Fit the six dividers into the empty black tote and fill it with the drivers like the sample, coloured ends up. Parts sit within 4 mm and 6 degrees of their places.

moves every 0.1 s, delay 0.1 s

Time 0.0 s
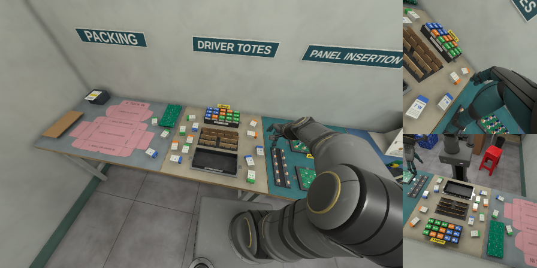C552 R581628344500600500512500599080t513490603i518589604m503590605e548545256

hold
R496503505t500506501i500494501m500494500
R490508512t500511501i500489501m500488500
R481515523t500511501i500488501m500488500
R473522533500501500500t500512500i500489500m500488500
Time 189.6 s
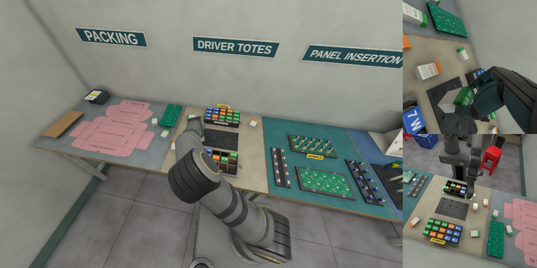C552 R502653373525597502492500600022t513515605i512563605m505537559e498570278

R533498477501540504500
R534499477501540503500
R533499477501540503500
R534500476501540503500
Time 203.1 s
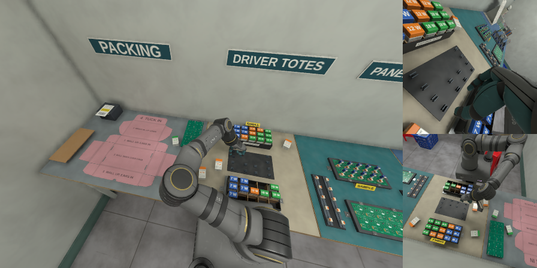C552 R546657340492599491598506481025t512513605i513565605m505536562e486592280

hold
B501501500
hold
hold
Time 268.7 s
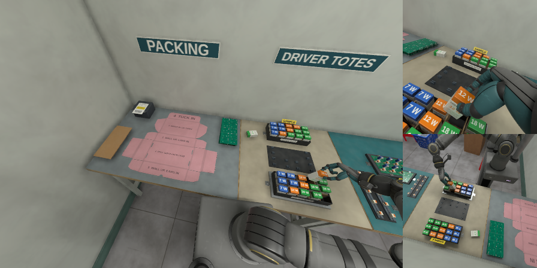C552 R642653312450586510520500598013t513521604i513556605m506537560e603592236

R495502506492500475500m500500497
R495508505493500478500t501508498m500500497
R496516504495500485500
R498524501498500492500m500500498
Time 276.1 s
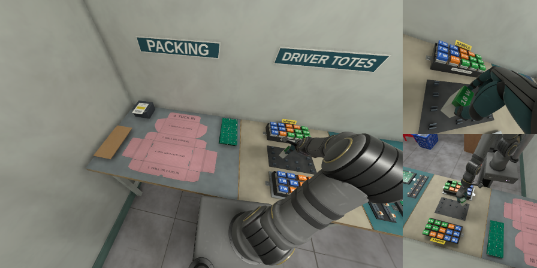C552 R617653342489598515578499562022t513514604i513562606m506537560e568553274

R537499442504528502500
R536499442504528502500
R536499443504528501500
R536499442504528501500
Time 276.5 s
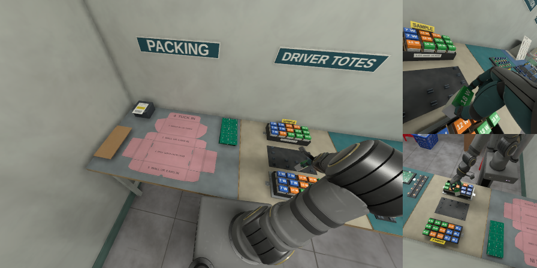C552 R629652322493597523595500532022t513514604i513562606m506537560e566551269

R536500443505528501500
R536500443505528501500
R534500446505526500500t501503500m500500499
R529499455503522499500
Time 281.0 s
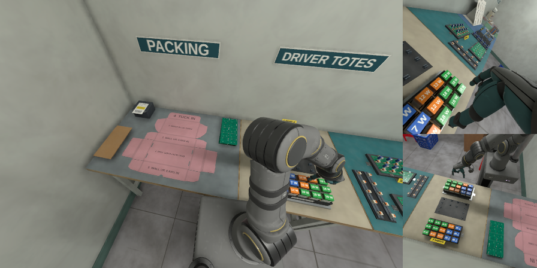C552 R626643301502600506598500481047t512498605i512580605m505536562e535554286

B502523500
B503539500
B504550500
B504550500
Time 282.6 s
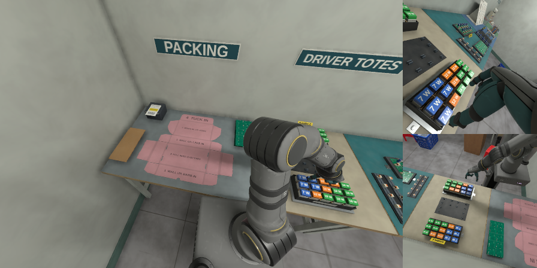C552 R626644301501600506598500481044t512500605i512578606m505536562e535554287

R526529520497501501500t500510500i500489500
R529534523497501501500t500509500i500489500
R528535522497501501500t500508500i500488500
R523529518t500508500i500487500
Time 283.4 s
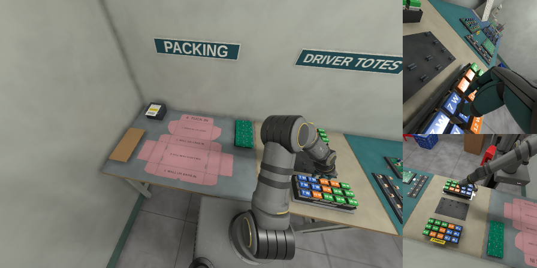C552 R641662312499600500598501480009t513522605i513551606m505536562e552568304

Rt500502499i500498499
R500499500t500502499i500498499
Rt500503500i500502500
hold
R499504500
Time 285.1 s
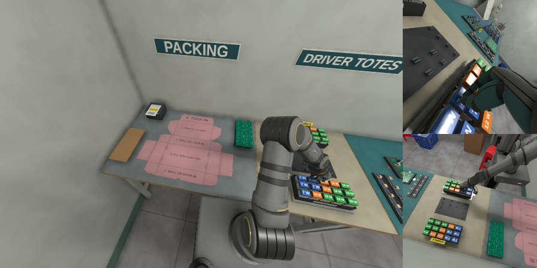C552 R640669312500600500598500479000t513534603i514544604m505536559e554571306

Rm500500502
Ri499504501m500500503
hold
Rt500497501i500502501
hold
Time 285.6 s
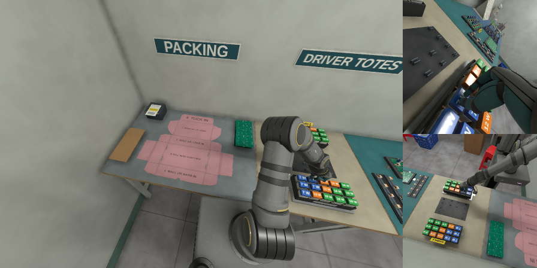C552 R640669312500600500598500479000t512529604i514549605m505536562e554571306

R501501500i499502501
R502501500
R503501500
R503501500
hold
Rt501501500
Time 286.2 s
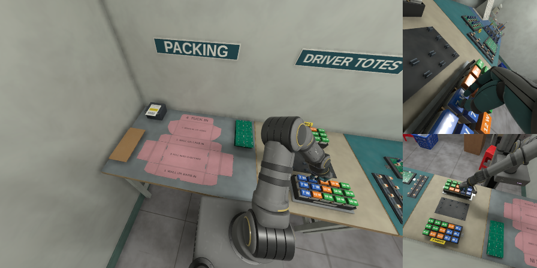C552 R641668312500600500598500479002t512528605i513549606m505536562e555572306

hold
Ri500502500
Rt500501500
hold
Rt500501500
R501501501
R502501500
R503501500i499500500
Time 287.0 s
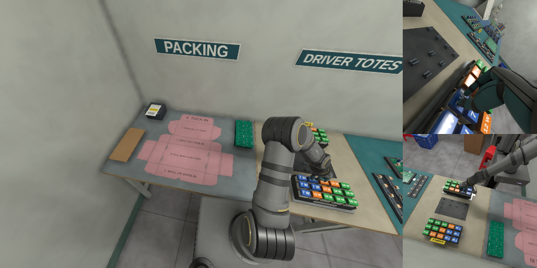C552 R641668312500600500598500479002t513529605i513550605m505536562e555572306

R503501500t500502499
hold
hold
Rt499500500i500500501
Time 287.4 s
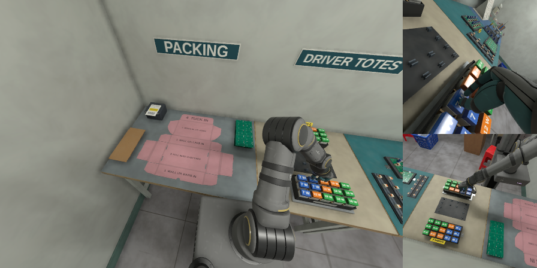C552 R642669312500600500598500479000t513531604i513549605m505536562e556572306

hold
Rt500499500
R500500501
R500493501t500499500
R500485501
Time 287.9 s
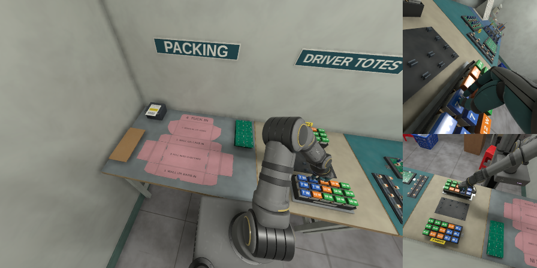C552 R642668312500600500598500479000t513530604i513549606m505536562e556572306

R501479500
R500479500i500501499
R500486500i500500499
R500493500
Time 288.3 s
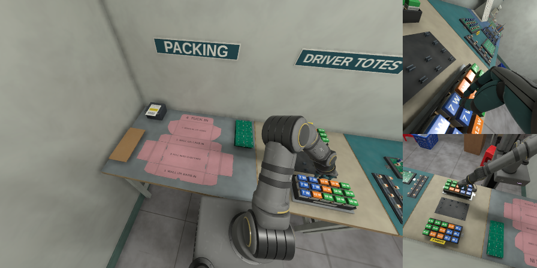C552 R642662312500600500598500479001t513530604i513549606m505536562e554569304

hold
hold
R504500490
R508501477
R514501461499500500500
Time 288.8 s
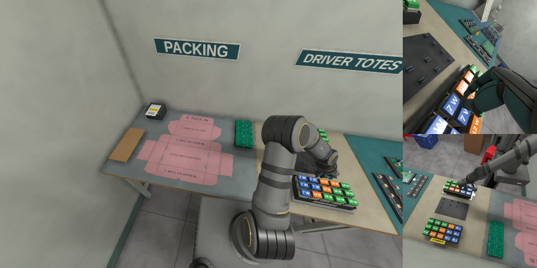C552 R642661311500600500598500480001t513530604i513549605m505536562e553568303

R518502452
R517501454
R513501464
R507500480
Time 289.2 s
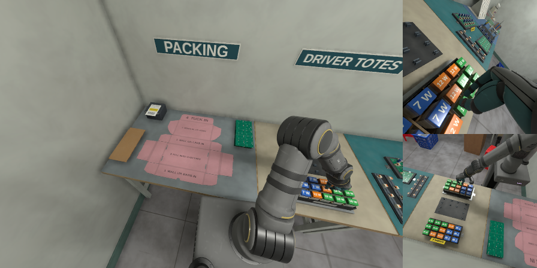C552 R647662297500600500598500479001t513530604i513549605m505536562e561564297

hold
hold
hold
R499489501
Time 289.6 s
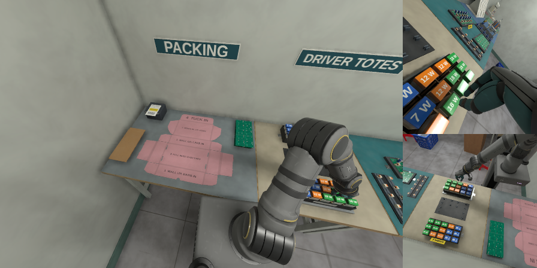C552 R649662291500600500598500480001t513530604i513549605m505536562e564563294

R497477502t500496500i499504500
R489464508t500491500i499509500
R480462514t500486500i499514500
R476468517t500483500i500517500
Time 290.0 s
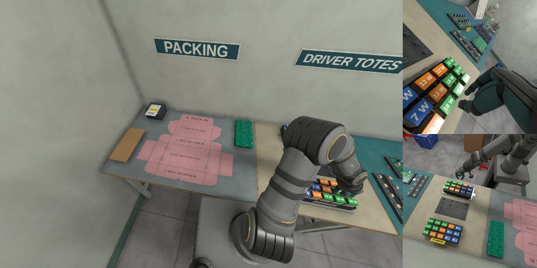C552 R647653293500600500598500480008t513524604i513554605m505536562e560560293

R478479516500500500500t500481500i500519500
R486490510t500481500i500519500
hold
hold
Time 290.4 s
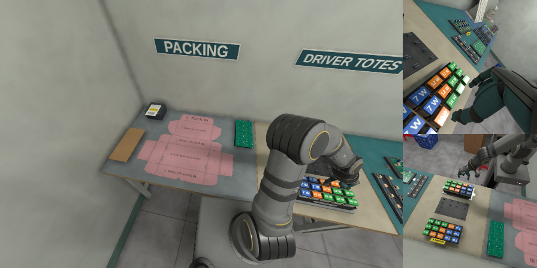C552 R640646298500600500598500480041t512503605i512577606m505536562e549557292

hold
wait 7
R500499501
hold
hold
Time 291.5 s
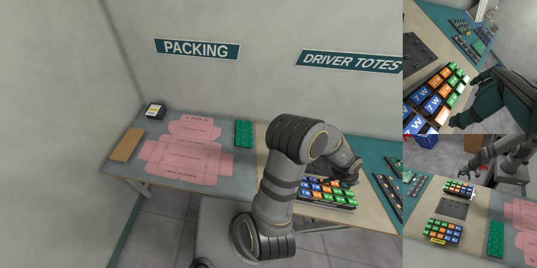C552 R640646298500600500598500480048t513498604i512581605m505536562e548557292

R500500500
hold
hold
hold
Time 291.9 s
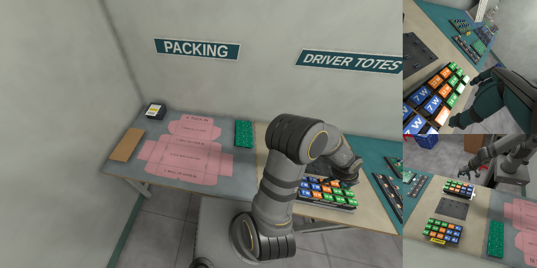C552 R640646298500600500598500480048t513498604i512581605m505536562e548557292

done
